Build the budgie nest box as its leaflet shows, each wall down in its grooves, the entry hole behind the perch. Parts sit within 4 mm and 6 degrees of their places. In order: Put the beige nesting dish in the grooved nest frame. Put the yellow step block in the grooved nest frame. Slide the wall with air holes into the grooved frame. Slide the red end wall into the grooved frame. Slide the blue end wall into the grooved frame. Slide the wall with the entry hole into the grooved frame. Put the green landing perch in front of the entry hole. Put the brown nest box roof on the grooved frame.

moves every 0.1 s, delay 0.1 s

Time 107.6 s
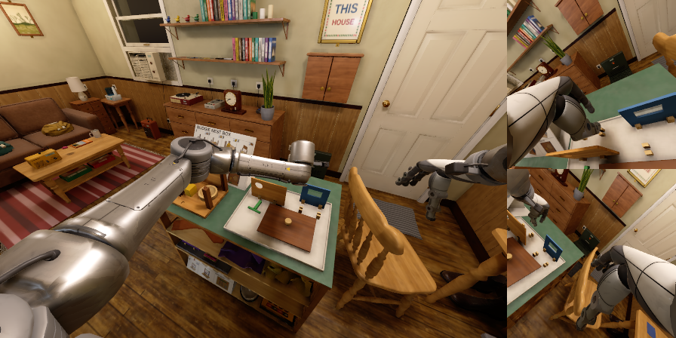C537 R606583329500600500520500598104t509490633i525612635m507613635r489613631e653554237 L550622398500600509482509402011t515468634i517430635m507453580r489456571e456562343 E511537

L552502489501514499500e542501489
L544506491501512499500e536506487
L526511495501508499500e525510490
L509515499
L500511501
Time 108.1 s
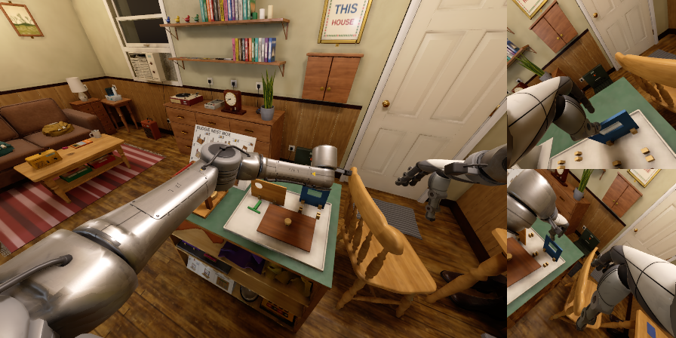C537 R606583329500600500520500598104t509490633i525612635m507613635r489613631e652554237 L572626394502600509462509408011t515468634i517430635m507453580r489456571e475564338 E511537

hold
L498499499500500499500
hold
hold
L498499499
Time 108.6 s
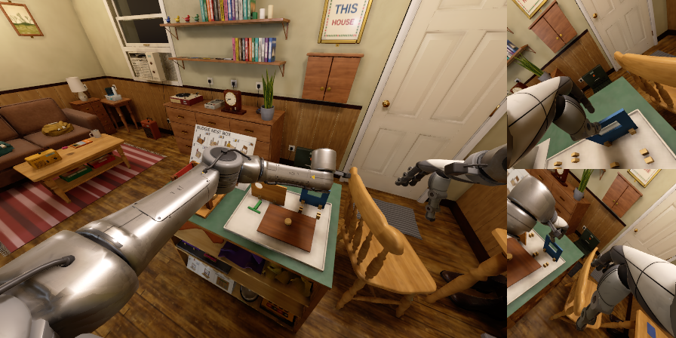C537 R606583329500600500520500598104t509490633i525612635m507613635r489613631e653554237 L572628394503600509462509408011t515468634i517430635m507453580r489456571e476566337 E511537

L497499499
L496499499
hold
hold
hold
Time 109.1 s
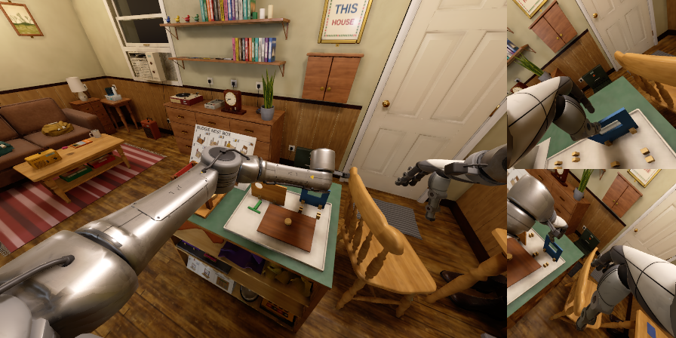C537 R606583329500600500520500598104t509490633i525612635m507613635r489613631e653554237 L572628394503600509462509408011t515468634i517430635m507453580r489456571e475566337 E511537

L499504499
L500509499499501499500
L500513499
L499513500
L499513500
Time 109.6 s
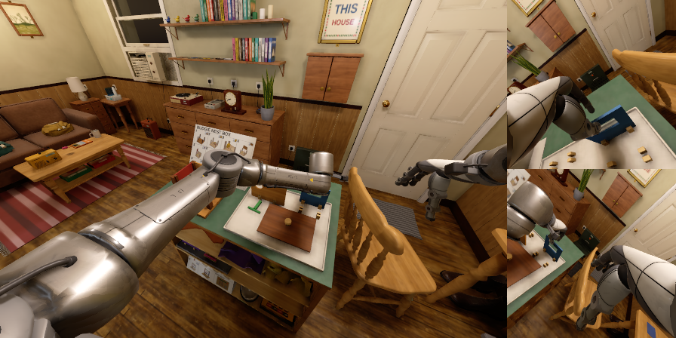C537 R606583329500600500520500598104t509490633i525612635m507613635r489613631e653554237 L572633394504600507462508408011t515468634i517430635m507453580r489456571e476569337 E511537

L499511500
hold
hold
L498499498
hold
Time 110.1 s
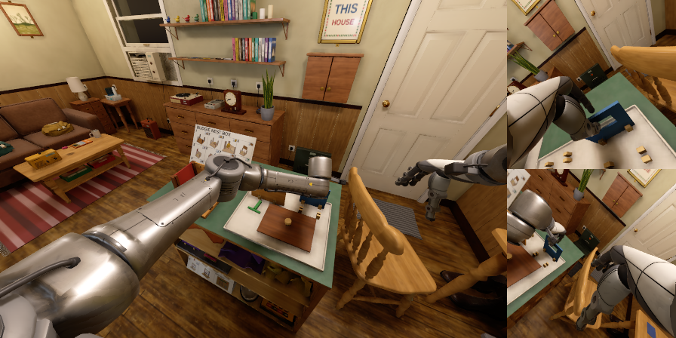C537 R606583329500600500520500598104t509490633i525612635m507613635r489613631e653554237 L572637394504600508462509408011t515468634i517430635m507453580r489456571e477572336 E511537

Li500500501
Lt501496500i500503500
Li500504500
Li500505500
Lt500497500i500504500
Li500504500
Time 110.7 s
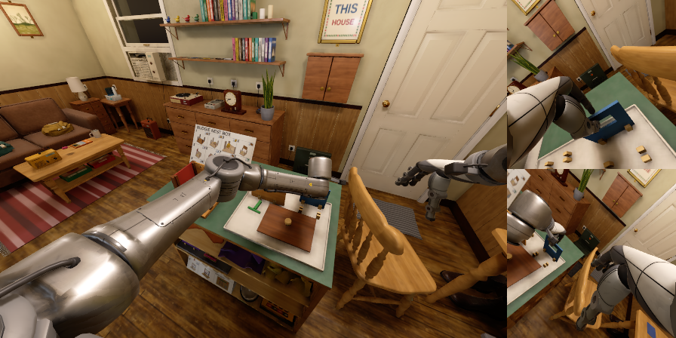C537 R606583329500600500520500598104t509490633i525612635m507613635r489613631e653554237 L572637394504600508462509408006t516465634i517433635m507453580r489456571e477572336 E511537

Lt500497500i500505500
Lt500497500i500505500
Li501505500
Lt501497501i501505500
Lt501497501i501505500
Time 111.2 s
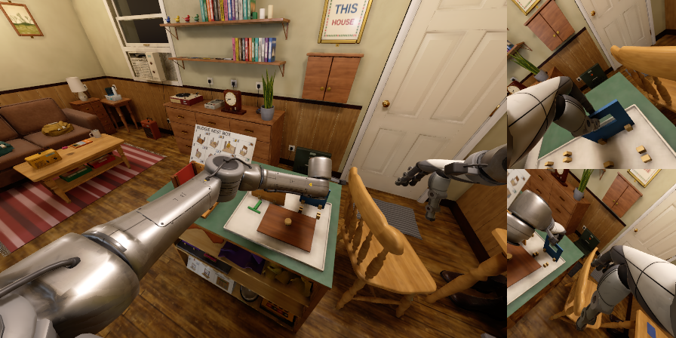C537 R606583329500600500520500598104t509490633i525612635m507613635r489613631e653554237 L572637394504600508462509408000t517461634i517440636m507453580r489456571e477572336 E511537

Lt500497499i500504498
Lt501487495i502514494m500500498r500500498
Lt502477490i504523489m500500496r500500497
L499498499t503474489i505525488r500500497
L499493499t503474489i505525488m500500497r500500497
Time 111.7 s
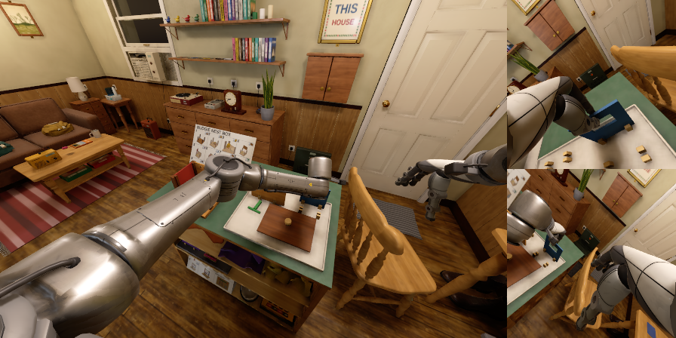C537 R606583329500600500520500598104t509490633i525612635m507613635r489613631e653554237 L572637394504600508462509408000t517459634i518443635m507453578r489456569e477572336 E511537

L498486499t503475489m500500497r500500497
L498480499t503475489m500500497r500500497e501485503
L498476498t503475489m500500497r500500497e502484504
L498478498t503475489m500500497r500499497
L498484499t503475489m500500497r500499497
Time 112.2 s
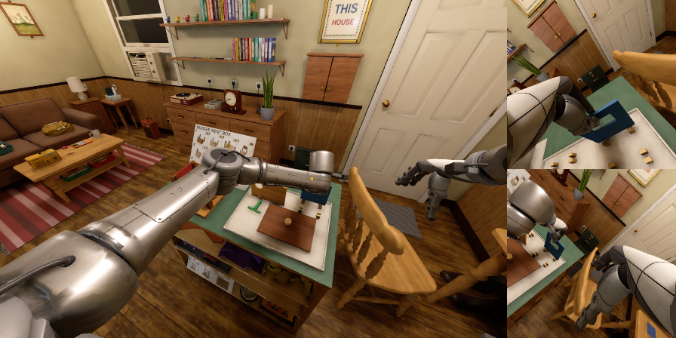C537 R606583329500600500520500598104t509490633i525612635m507613635r489613631e653554237 L572629394504600508462509408000t517459634i518443635m507453573r489456565e476567337 E511537

L499491499t503475489m500500497r500499497
Lt502475489m500500497r500499498
Lt502475489m500499497
Lt502475489r500499499
L497497499500501500500t502475489
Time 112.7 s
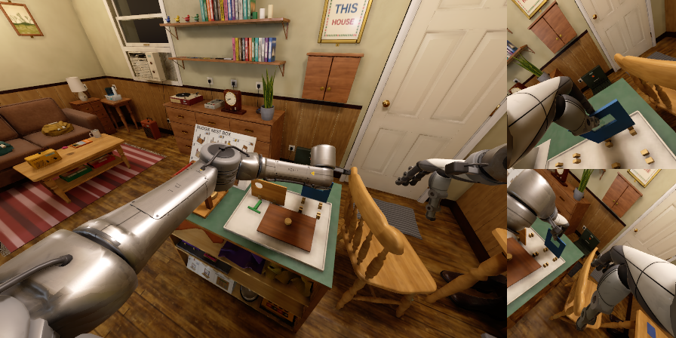C537 R606583329500600500520500598104t509490633i525612635m507613635r489613631e653554237 L572625394504600508462509408000t517459634i518443635m507452568r489454561e475564338 E511537

L490492499500504500500t502475489
L481485500500507500500t502475489
L468475501500511500500t502475489
L458467502500515500500t502475489e449477513
L452462503499517500500t502475489e446471511
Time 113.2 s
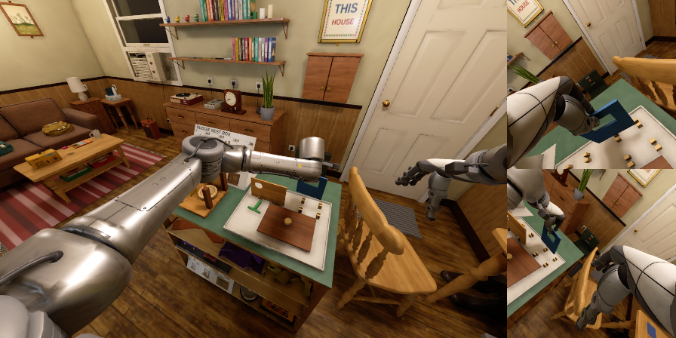C537 R606583329500600500520500598104t509490633i525612635m507613635r489613631e653554237 L562618394505600508450509414000t517459634i518443635m507451568r489454560e464561342 E511537

L450461503499518500500t502475489e445469507
L451461503499518500500t502475489
L451460503499518500500t502475489
L450461502499519501500t502475489
L448464503499520501500t502475489
